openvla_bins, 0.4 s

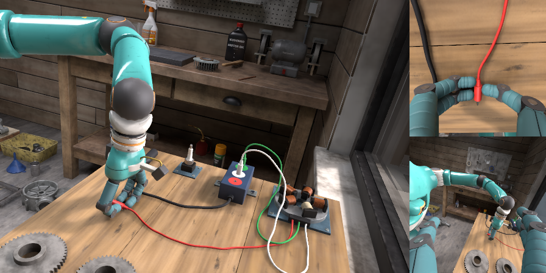R -293 -20 296, 11 -31 95, 99 -8 -14, 126, tips 0 -75 146, 12 74 147, -12 74 147. L -168 144 620, -20 88 43, -39 33 -86, 9, tips 0 15 129, 12 -10 129, -12 -12 130. Base. Camera 398, 14 -91 -40

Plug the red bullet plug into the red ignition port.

128 128 128 128 128 128 255 128 128 128 128 128 128 128 128 128 128 128 128 128 128 128 0 128 124 126 128 131 126 128 131 127 128 128 128
